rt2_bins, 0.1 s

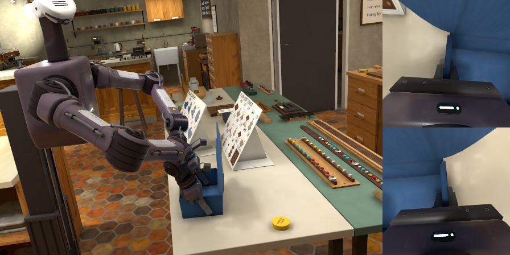R 495 -118 24, 44 -3 -90, -4 -100 1, 9. L 507 107 29, 47 0 -88, -3 -100 -2, 10. Base. Camera 451 -1228 687, 2 95 -30, 99 -5 -11

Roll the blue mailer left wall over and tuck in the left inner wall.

0 128 128 128 128 128 128 255 128 128 128 128 127 127 243 128 128 128
